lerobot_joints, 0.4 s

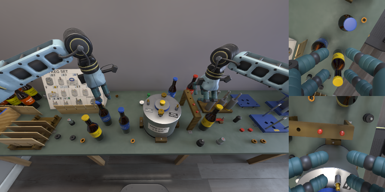R joints 106 57 -99 97 -81 93 34, 493 -282 990, 0 1 -100, -100 -9 0, 21, tips 18 -17 109, 19 19 109, -19 20 109, -19 -20 109. L joints 98 49 -80 106 -81 101 -97, 459 181 1045, 5 -4 -100, -91 -42 -3, 22, tips 19 20 131, 19 -19 131, -19 -19 131, -19 19 131. Torso joints 664. Base. Head 0 45. Camera 135 0 1367, 70 0 -71, 0 -100 0
{"right_j1.pos": 105.5, "right_j2.pos": 57.3, "right_j3.pos": -99.5, "right_j4.pos": 96.6, "right_j5.pos": -81.0, "right_j6.pos": 92.6, "right_j7.pos": 33.6, "right_grip.pos": 18, "right_thumb_x.pos": 18.5, "right_thumb_y.pos": -17.3, "right_thumb_z.pos": 108.9, "right_index_x.pos": 18.6, "right_index_y.pos": 19.4, "right_index_z.pos": 109.0, "right_middle_x.pos": -18.6, "right_middle_y.pos": 20.3, "right_middle_z.pos": 109.1, "right_ring_x.pos": -18.6, "right_ring_y.pos": -20.3, "right_ring_z.pos": 109.0, "left_j1.pos": 98.1, "left_j2.pos": 49.0, "left_j3.pos": -79.5, "left_j4.pos": 105.7, "left_j5.pos": -81.4, "left_j6.pos": 101.1, "left_j7.pos": -96.8, "left_grip.pos": 20, "left_thumb_x.pos": 18.9, "left_thumb_y.pos": 19.6, "left_thumb_z.pos": 131.5, "left_index_x.pos": 18.6, "left_index_y.pos": -19.0, "left_index_z.pos": 130.7, "left_middle_x.pos": -18.6, "left_middle_y.pos": -19.1, "left_middle_z.pos": 130.8, "left_ring_x.pos": -18.6, "left_ring_y.pos": 19.0, "left_ring_z.pos": 130.8, "t1.pos": 664.3, "forward.pos": 0.0, "left.pos": 0.0, "turn_left.pos": 0.0, "pan.pos": -0.1, "tilt.pos": 45.0}

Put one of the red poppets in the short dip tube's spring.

{"right_j1.pos": 103.2, "right_j2.pos": 54.5, "right_j3.pos": -103.2, "right_j4.pos": 90.5, "right_j5.pos": -82.2, "right_j6.pos": 87.3, "right_j7.pos": 70.5, "right_grip.pos": 14, "right_thumb_x.pos": 18.5, "right_thumb_y.pos": -15.5, "right_thumb_z.pos": 108.1, "right_index_x.pos": 18.6, "right_index_y.pos": 16.0, "right_index_z.pos": 108.3, "right_middle_x.pos": -18.6, "right_middle_y.pos": 16.0, "right_middle_z.pos": 108.5, "right_ring_x.pos": -18.6, "right_ring_y.pos": -16.5, "right_ring_z.pos": 108.4, "left_j1.pos": 100.3, "left_j2.pos": 59.6, "left_j3.pos": -77.4, "left_j4.pos": 107.2, "left_j5.pos": -78.3, "left_j6.pos": 108.2, "left_j7.pos": -104.9, "left_grip.pos": 20, "left_thumb_x.pos": 18.9, "left_thumb_y.pos": 19.4, "left_thumb_z.pos": 131.4, "left_index_x.pos": 18.6, "left_index_y.pos": -19.1, "left_index_z.pos": 130.6, "left_middle_x.pos": -18.6, "left_middle_y.pos": -18.5, "left_middle_z.pos": 130.7, "left_ring_x.pos": -18.6, "left_ring_y.pos": 19.1, "left_ring_z.pos": 130.8, "t1.pos": 665.4, "forward.pos": -0.1, "left.pos": 0.0, "turn_left.pos": 0.0, "pan.pos": -0.1, "tilt.pos": 45.0}
